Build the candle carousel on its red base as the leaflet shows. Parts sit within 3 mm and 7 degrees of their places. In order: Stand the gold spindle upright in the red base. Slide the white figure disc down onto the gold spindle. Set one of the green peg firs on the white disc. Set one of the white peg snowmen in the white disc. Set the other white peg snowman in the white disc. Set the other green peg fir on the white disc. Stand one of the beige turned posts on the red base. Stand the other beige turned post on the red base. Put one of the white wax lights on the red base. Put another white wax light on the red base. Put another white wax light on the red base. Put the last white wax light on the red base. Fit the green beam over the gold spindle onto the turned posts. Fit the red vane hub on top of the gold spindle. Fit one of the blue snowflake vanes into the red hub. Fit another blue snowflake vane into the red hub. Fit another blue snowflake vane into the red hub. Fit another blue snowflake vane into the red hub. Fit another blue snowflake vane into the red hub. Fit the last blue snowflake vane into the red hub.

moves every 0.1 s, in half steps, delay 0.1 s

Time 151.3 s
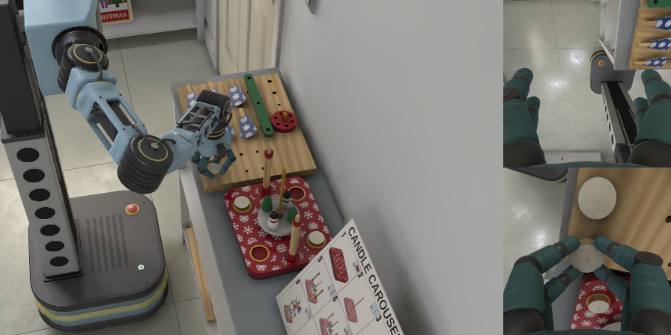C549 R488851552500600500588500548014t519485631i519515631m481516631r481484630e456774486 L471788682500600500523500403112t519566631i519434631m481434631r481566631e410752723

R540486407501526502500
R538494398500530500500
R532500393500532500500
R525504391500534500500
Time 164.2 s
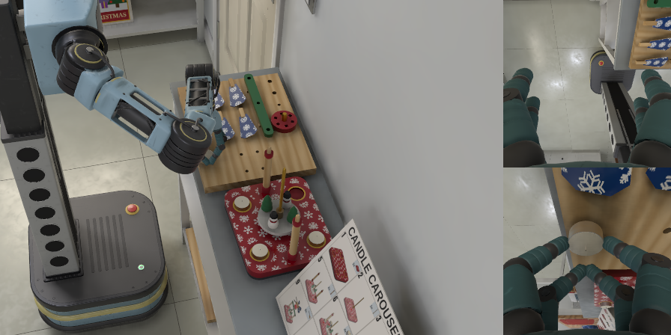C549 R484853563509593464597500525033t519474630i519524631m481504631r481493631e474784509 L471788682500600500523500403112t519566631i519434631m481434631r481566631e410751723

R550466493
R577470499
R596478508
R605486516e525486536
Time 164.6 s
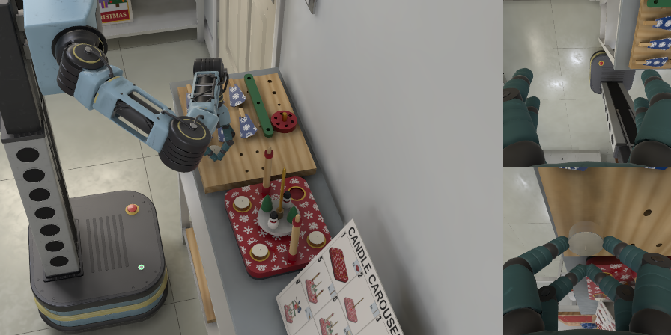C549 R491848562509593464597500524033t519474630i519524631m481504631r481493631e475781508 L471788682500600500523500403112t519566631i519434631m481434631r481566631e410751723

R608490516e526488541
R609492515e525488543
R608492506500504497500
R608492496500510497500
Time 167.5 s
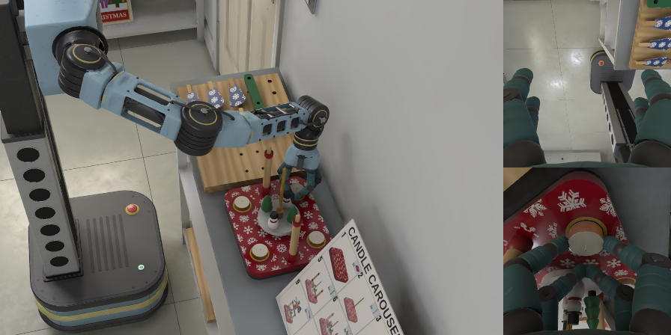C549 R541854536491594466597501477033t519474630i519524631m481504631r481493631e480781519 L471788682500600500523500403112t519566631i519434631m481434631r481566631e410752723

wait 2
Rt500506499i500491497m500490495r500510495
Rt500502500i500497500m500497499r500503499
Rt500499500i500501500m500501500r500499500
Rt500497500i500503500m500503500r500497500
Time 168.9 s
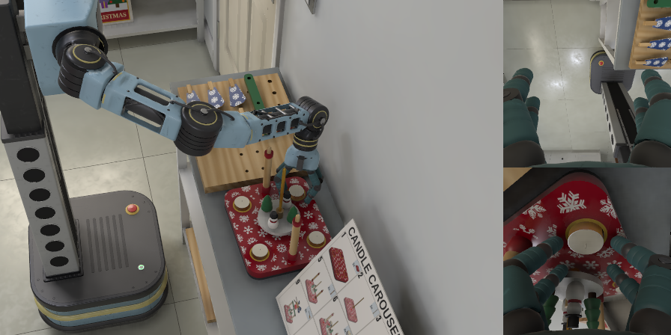C549 R541855536491594466597501477049t519468631i519533631m481532631r481468631e480782519 L471788682500600500523500403112t519566631i519434631m481434631r481566631e410752723

R497494500
R497484500
R497468500503500500500
R497436500504496499500
R497404502509490498500
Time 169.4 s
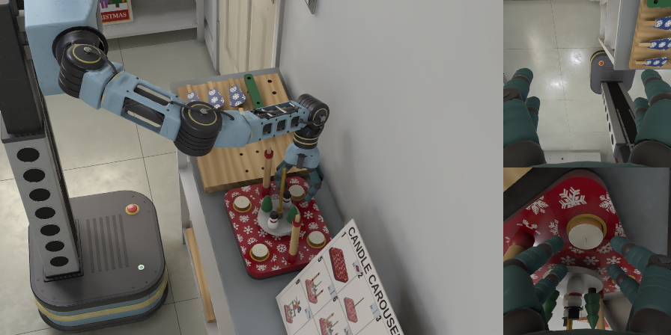C549 R541852536491594467597501477049t519468631i519533631m481532631r481468631e480781519 L471788682500600500523500403112t519566631i519434631m481434631r481566631e410752723

R493378510513482498500
R489364521518476497500e487446457
R485370536520472497500e491450469
R480388553522472499500e493462480
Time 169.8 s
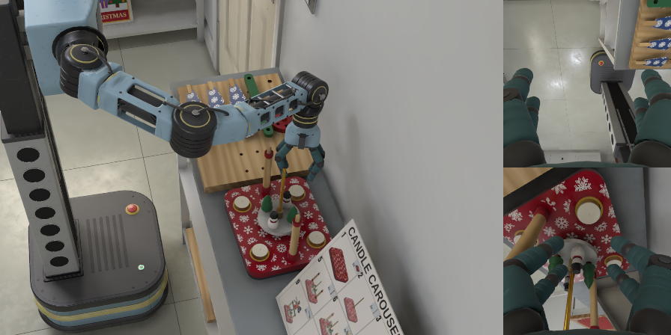C549 R540832538496596474599500487049t519468631i519533631m481532631r481468631e478774511 L471788681500600500523500403112t519566631i519434631m481434631r481566631e410752723

R475420577522470499500e499478496
R469452599523470500500e508488511
R463488621524468502500
R459516634525466503500
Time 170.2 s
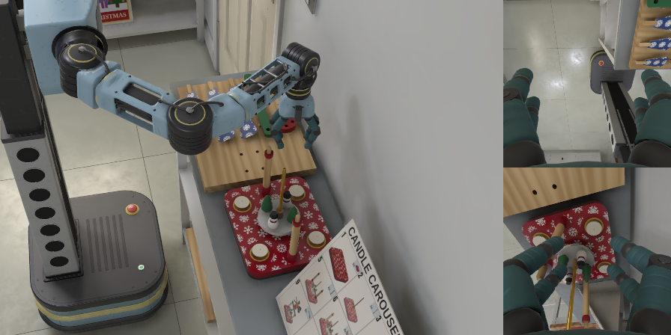C549 R536820552501599486600500505049t519468631i519533631m481532631r481468631e477769509 L471788681500600500523500403112t519566631i519434631m481434631r481566631e410751723

R456540641522468503500
R456556641521474504500
R458566640515482504500
R458572640e524534582
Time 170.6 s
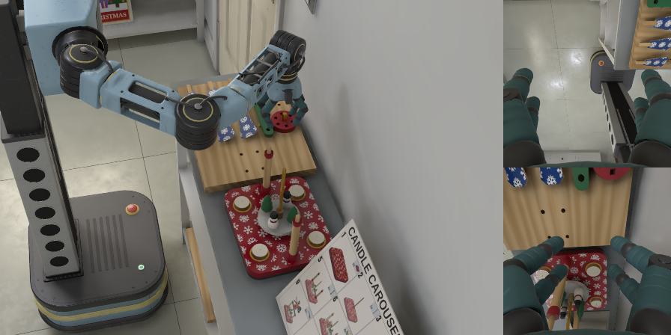C549 R529826575500600498598500522049t519468631i519533631m481532631r481468631e480772515 L471788682500600500523500403112t519566631i519434631m481434631r481566631e410752723

R458574640e522530591
R458572640
R461568630
R464560615
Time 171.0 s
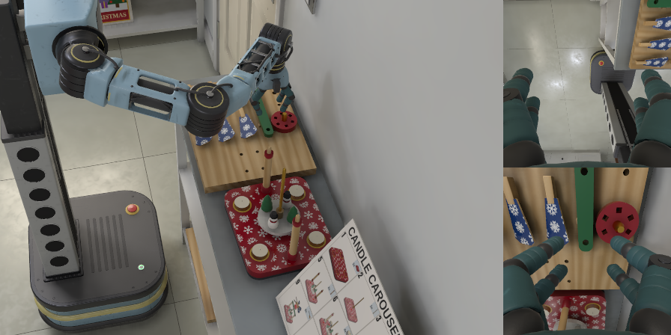C549 R523838598499600500597501524049t519468631i519533631m481532631r481468631e484778530 L471788682500600500523500403112t519566631i519434631m481434631r481566631e410751723

R471548587
R480534560
R489520531
hold
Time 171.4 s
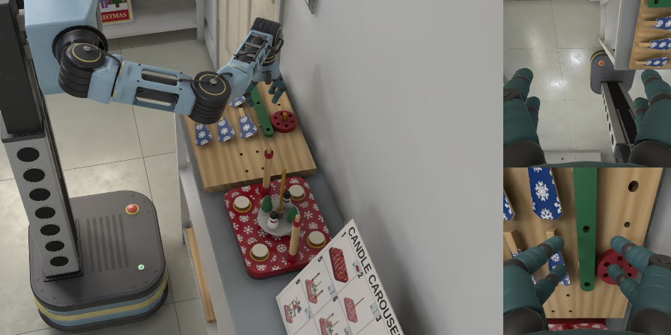C549 R519846612499600500597501524049t519468631i519533631m481532631r481468631e484782544 L471788682500600500523500403112t519566631i519434631m481434631r481566631e410751723

R497502502
hold
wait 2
R498510497t500505500i500495500m500495500r500505500
R498522497
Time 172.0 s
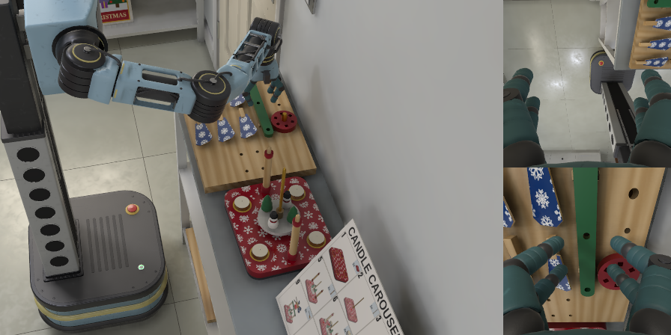C549 R518846614500600500597500524049t519468631i519533631m481532631r481468631e484783545 L471788682500600500523500403112t519566631i519434631m481434631r481566631e410751723

R498540497499498498500i500495500m500495500r500505500
R498550497t500504500i500495500m500495500r500504500
R498548497i500495499m500494499r500506499
R499536498i500497500m500498500r500502500
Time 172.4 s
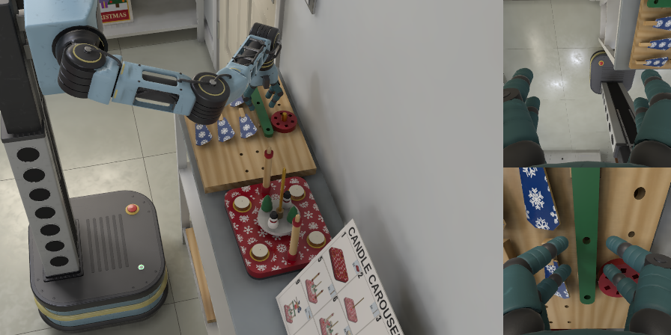C549 R518852613500600500597500525038t519473631i519527631m481527631r481473631e483785546 L471788682500600500523500403112t519566631i519434631m481434631r481566631e410751723

R499520498t500503500i500495499m500495499r500506499
Rt499500500i500500501m500501500r500499500
Ri500501500m500501500r500499500
Rt500499500
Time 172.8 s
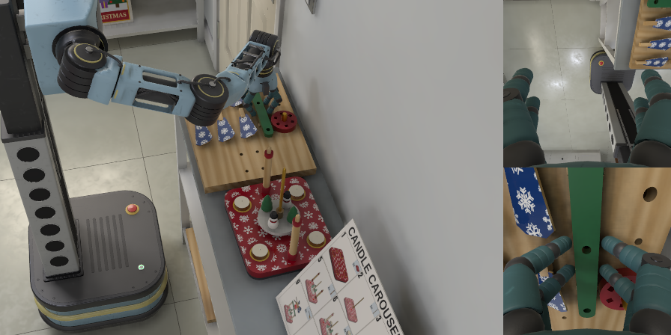C549 R518857613500600500597500525031t519476631i519523631m481523631r481477631e483787547 L471788682500600500523500403112t519566631i519434631m481434631r481566631e410751723

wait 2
Rt500504500i500495500m500496500r500505500
Ri500496500
Rt500504500i500496500m500496500
Rt500504500i500496500m500496500r500505500
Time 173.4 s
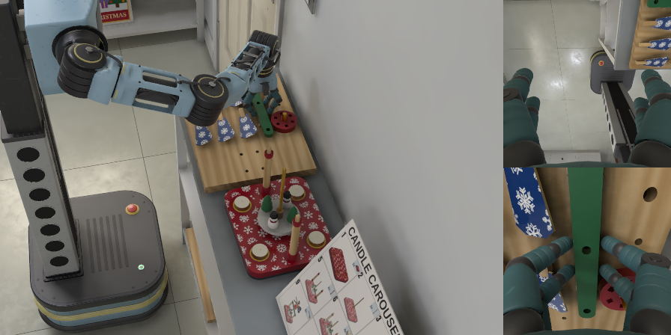C549 R518857613500600500597500525028t519478631i519522631m481522631r481479631e483787547 L471788682500600500523500403112t519566631i519434631m481434631r481566631e410751723

Rt500504500i500496500m500496500r500505500
Rt500499500i500500501m500499500r500501500
Rt500504499i500493498m500492498r500507498
Rt500509496i500485494m500485494r500515494
Rt500513495i500480492m500480492r500520492
hold
Rt500511496r500519492
hold
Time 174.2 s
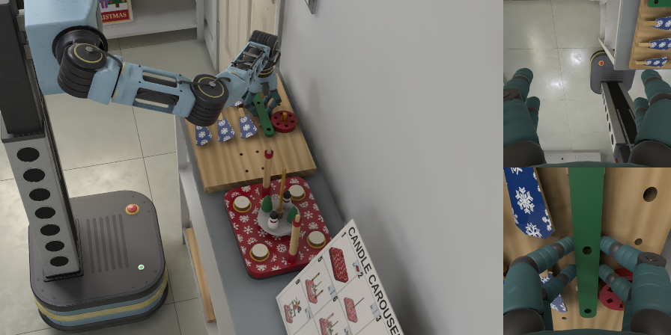C549 R518857613500600500597500525021t519482630i519519631m481519631r481482631e483787547 L471788682500600500523500403112t519566631i519434631m481434631r481566631e410751723

hold
R498488497
R498476497
R498462497
R498450497
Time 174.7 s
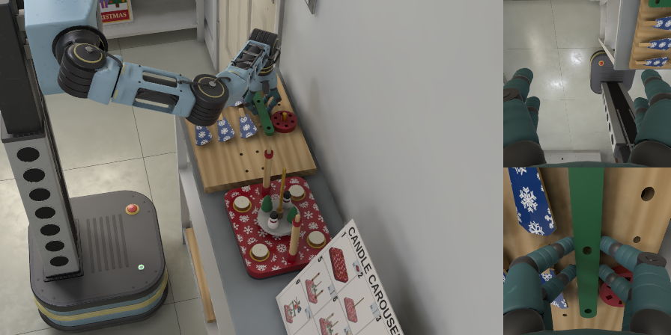C549 R518855613500600500597500525021t519482630i519519631m481519631r481482631e483787546 L471788682500600500523500403112t519566631i519434631m481434631r481566631e410751723

R498432484e509466476
R501418464
R500412434
R504414412
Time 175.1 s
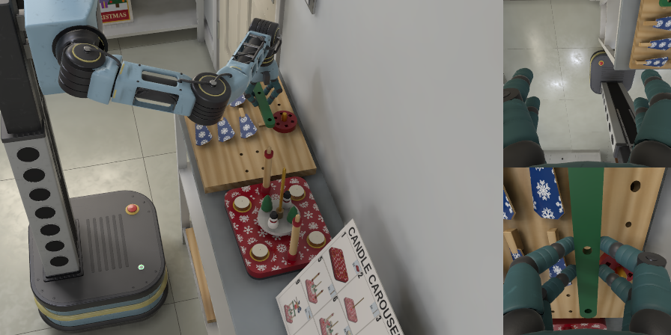C549 R518843610501600500597499525021t519482630i519519631m481519631r481482631e484782543 L471788682500600500523500403112t519566631i519434631m481434631r481566631e410751723

R509422393
R513432382
R518438378
R525442378
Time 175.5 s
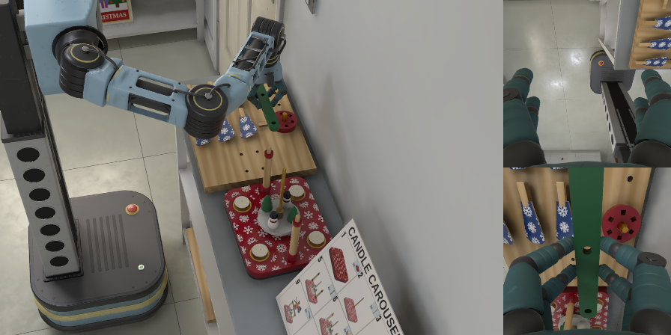C549 R520831593501600500597499525021t519482630i519519631m481519631r481482631e484777528 L471788682500600500523500403112t519566631i519434631m481434631r481566631e410751723

R532444380e475466424
R541444381e476466435
R542444383500498500500
R539444383
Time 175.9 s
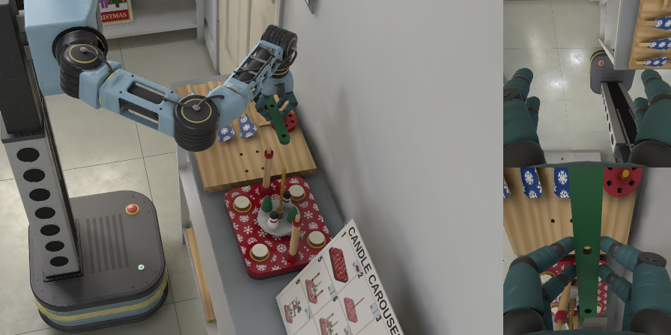C549 R526821574500600500597499525021t519482630i519519631m481519631r481482631e480772514 L471788682500600500523500403112t519566631i519434631m481434631r481566631e410752723

R532446380
R524446379
R510448377498498501500
R496450375
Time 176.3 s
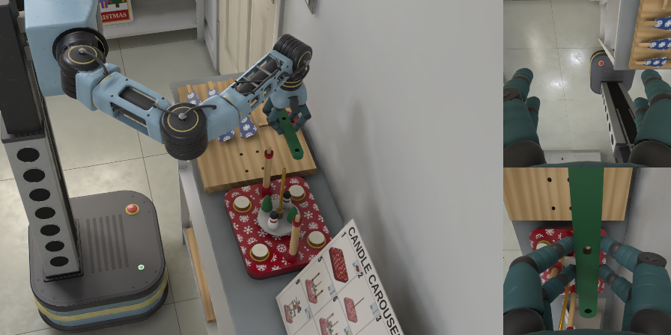C549 R532813554500600501596499526021t519482630i519519631m481519631r481482631e475768505 L471788682500600500523500403112t519566631i519434631m481434631r481566631e410752723

R483454375
R471456376e444480439
R461460376
R455468378497498500500
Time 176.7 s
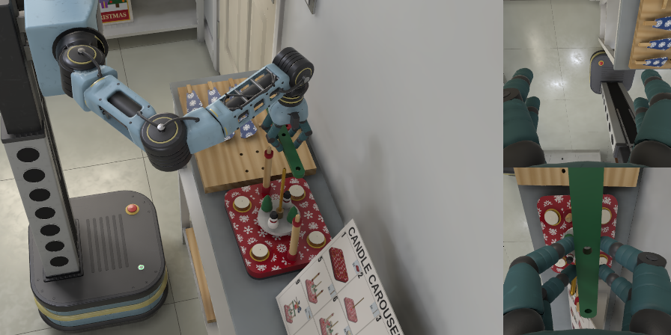C549 R530805533500600501596500527021t519482630i519519631m481519631r481482631e467766495 L471788681500600500523500403112t519566631i519434631m481434631r481566631e410752723

R453482385
R454494397
R465510424
R475520454
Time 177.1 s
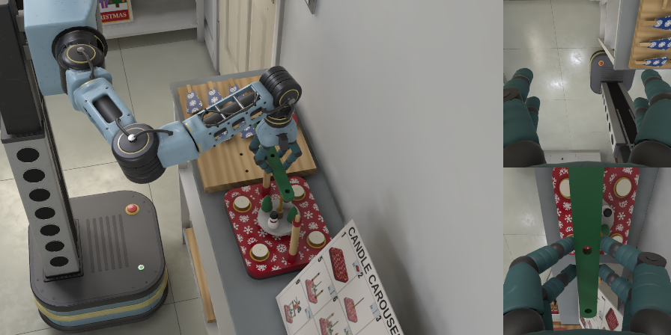C549 R522802514501600500596499528021t519482630i519519631m481519631r481482631e455764485 L471788681500600500523500403112t519566631i519434631m481434631r481566631e410751723

R487518480
hold
R497502500
hold
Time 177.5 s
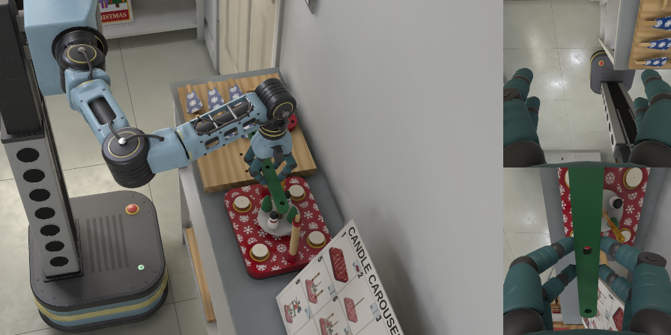C549 R520805510500600500596500528021t519482630i519519631m481519631r481482631e450764483 L472788681500600500523500403112t519566631i519434631m481434631r481566631e410751723

hold
hold
hold
R497496502
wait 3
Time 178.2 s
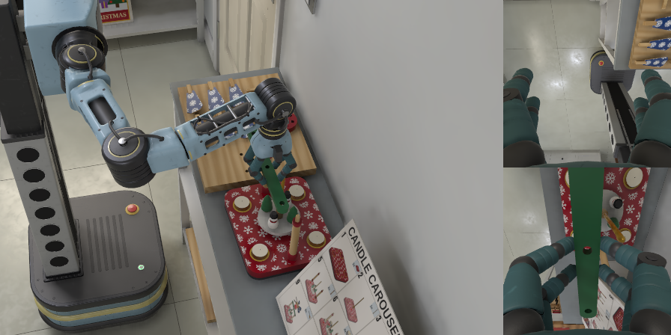C549 R520805510500600500596500528021t519482630i519519631m481519631r481482631e450764482 L471788681500600500523500403112t519566631i519434631m481434631r481566631e410751723

R506498505t500510497
R519498508
R538498514
R550500517
R546504515
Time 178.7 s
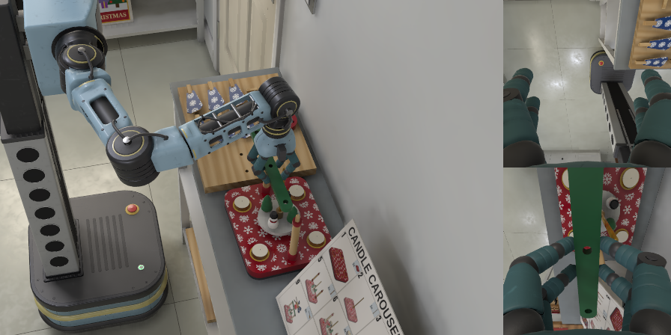C549 R523805511500600500596500528021t519482630i519518631m481519631r481482631e453764484 L471788681500600500523500403112t519566631i519434631m481434631r481566631e410751723

R532506513
R518506507
R505502504
R500500500500500497500
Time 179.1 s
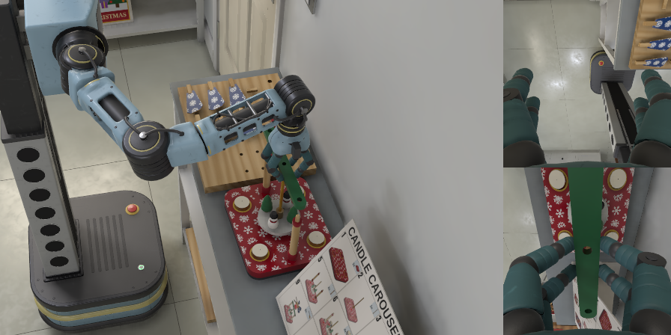C549 R530806513500600500596500528021t519482630i519518631m481519631r481482631e459765488 L472788681500600500523500403112t519566631i519434631m481434631r481566631e410751723

R498498501
hold
hold
R497500500
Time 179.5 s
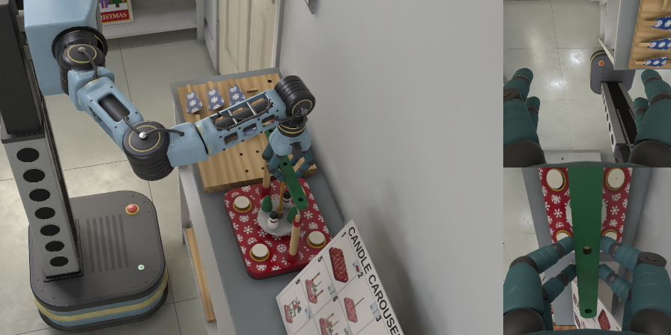C549 R530806513501600500596499528021t519482630i519518631m481519631r481482631e459765488 L471788681500600500523500403112t519566631i519434631m481434631r481566631e410751723

R496506501
R496510501
R497512500
R497512500498502501500
R497512500
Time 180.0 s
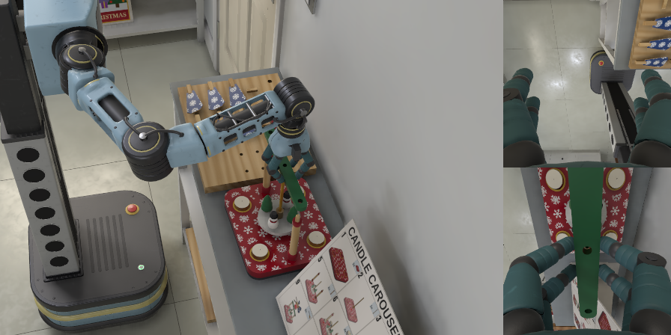C549 R530807513501600500596499528021t519482630i519518631m481519631r481482631e459765488 L471788681500600500523500403112t519566631i519434631m481434631r481566631e410751723

R498514501
R498514501
R497512502
R496512501
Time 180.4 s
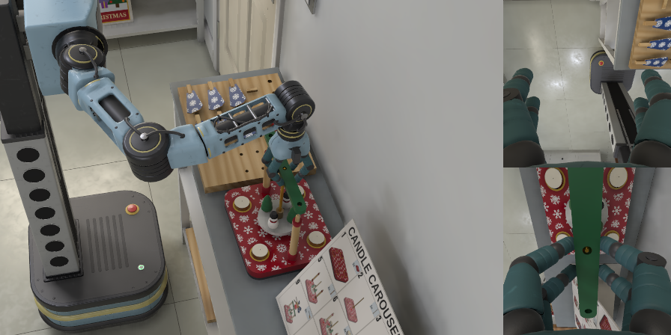C549 R530810513500600499596500527021t519482630i519518631m481519631r481482631e459766488 L471788681500600500523500403112t519566631i519434631m481434631r481566631e410751723

R496512501
R496512501
R496512501
R498514501
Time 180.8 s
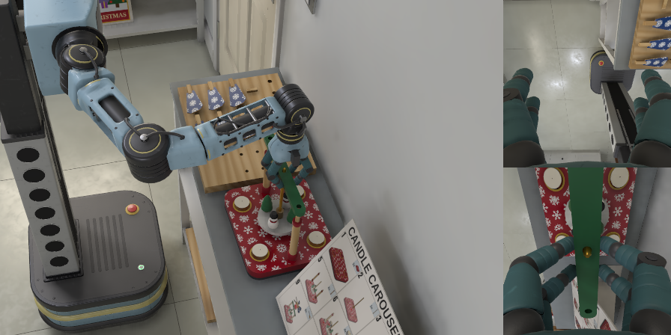C549 R530812513500600499596500527021t519482630i519518631m481519631r481482631e458766488 L471788681500600500523500403112t519566631i519434631m481434631r481566631e410751723

R498514501
R498512501
R497512500
R497512500
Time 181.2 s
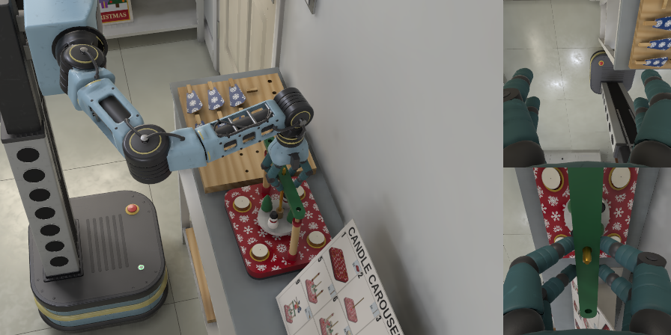C549 R530815513500600499596500527021t519482630i519518631m481519631r481482631e458767488 L471788681500600500523500403112t519566631i519434631m481434631r481566631e410751723

R497514500
R496514501
R496512501
R498512501
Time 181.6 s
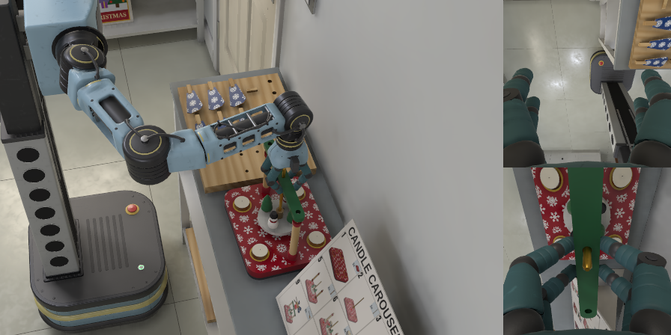C549 R530817513500600499596500527021t519482630i519518631m481519631r481482631e458768487 L471788681500600500523500403112t519566631i519434631m481434631r481566631e410751723

R498512501
R498512501
R497512500
R497514500
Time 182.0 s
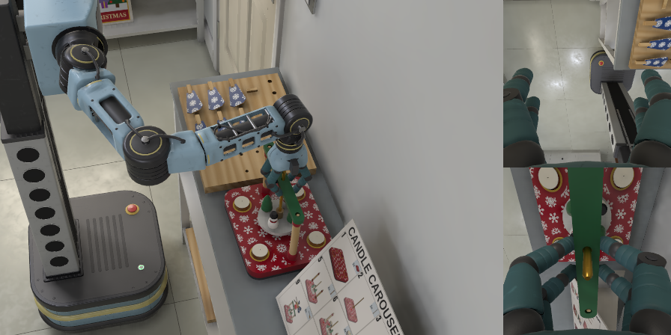C549 R530820513500600499596500527021t519482630i519518631m481519631r481482631e458768487 L471788681500600500523500403112t519566631i519434631m481434631r481566631e410751723

R497510500
hold
hold
R498500501
